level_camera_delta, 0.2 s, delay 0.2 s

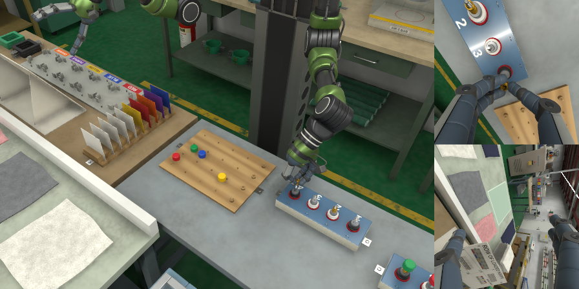R -480 495 994, -71 44 -55, -35 -90 -27, 126, tips 0 -75 146, 12 74 147, -12 74 147. L 221 799 681, 0 100 0, -92 0 -40, 0, tips 0 9 145, 12 -8 146, -12 -8 146. Base. Camera 897, -1 69 72, 100 1 0

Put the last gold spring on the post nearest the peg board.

R500500500i500500500m500500500 L500527500500500500499t500496498i500502499m500504498 B500500500
